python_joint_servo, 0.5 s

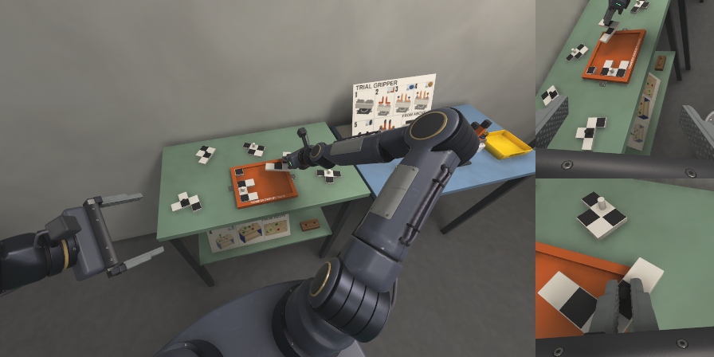R joints 51 42 31 103 -8 -4 132, 581 -352 883, 73 16 -66, 21 -98 0, 11. L joints -4 -15 -5 131 39 48 56, 333 114 1115, 36 -72 -59, -90 -9 -43, 110. Torso joints 520. Camera 41 -31 1527, 57 -25 -78, -40 -92 0
right.servo_j([0.888, 0.728, 0.545, 1.802, -0.134, -0.076, 2.304])
right.gripper.move(0.011)
left.servo_j([-0.067, -0.268, -0.093, 2.283, 0.672, 0.845, 0.982])
left.gripper.move(0.110)
torso.move(0.520)

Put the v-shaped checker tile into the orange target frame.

right.servo_j([1.046, 0.890, 0.765, 1.711, -0.287, 0.163, 2.109])
right.gripper.move(0.000)
left.servo_j([-0.067, -0.268, -0.093, 2.283, 0.672, 0.844, 0.982])
